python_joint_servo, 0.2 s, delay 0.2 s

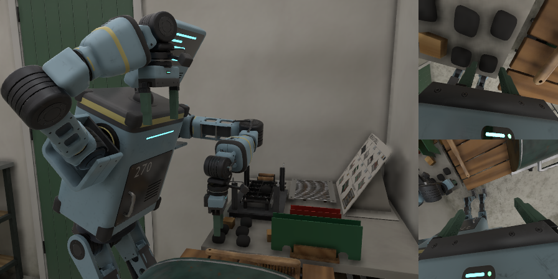R joints 158 54 -88 110 -48 115 -114, 325 -266 442, 0 0 -100, 0 -100 0, 110. L joints 108 12 -102 109 83 -79 112, 364 -11 48, 0 0 -100, 23 -97 0, 49. Torso joints 454. Base. Camera 772 -968 532, -41 90 -18, 91 41 -2
right.servo_j([2.751, 0.948, -1.542, 1.927, -0.831, 2.007, -1.982])
right.gripper.move(0.110)
left.servo_j([1.885, 0.205, -1.783, 1.904, 1.452, -1.377, 1.949])
left.gripper.move(0.049)
torso.move(0.454)
base.move(0.000, 0.000, 0.000)

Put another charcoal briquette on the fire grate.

left.servo_j([1.846, 0.199, -1.811, 1.884, 1.407, -1.353, 1.934])
